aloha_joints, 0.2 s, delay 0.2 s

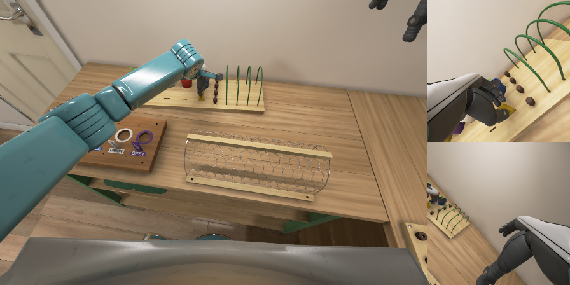R joints 81 47 -29 107 61 -113 35, 502 -308 388, 0 0 -100, 100 0 0, 96, tips 15 -12 123, 21 106 124, 4 106 125. L joints 69 8 -64 58 30 -65 47, 656 63 69, 0 0 -100, -100 4 0, 16, tips 15 -31 124, 24 -62 125, 7 -62 125. Torso joints 323. Base. Head 2 58. Camera 132 2 543, 53 1 -85, 3 -100 0
[1.199, 0.137, -1.125, 1.014, 0.520, -1.130, 0.816, 0.16, 0.015, -0.031, 0.124, 0.024, -0.062, 0.125, 0.007, -0.062, 0.125, 1.412, 0.829, -0.507, 1.868, 1.071, -1.975, 0.613, 1.00, 0.015, -0.012, 0.123, 0.021, 0.106, 0.124, 0.004, 0.106, 0.125, 0.323, 0.000, 0.000, 0.000, 0.027, 1.015]

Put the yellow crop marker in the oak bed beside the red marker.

[1.198, 0.135, -1.126, 1.010, 0.517, -1.126, 0.817, 0.07, 0.015, -0.035, 0.124, 0.024, -0.057, 0.125, 0.007, -0.057, 0.125, 1.412, 0.829, -0.506, 1.869, 1.071, -1.975, 0.613, 1.00, 0.015, -0.012, 0.123, 0.021, 0.106, 0.124, 0.004, 0.106, 0.125, 0.323, 0.000, 0.000, 0.000, 0.027, 1.015]
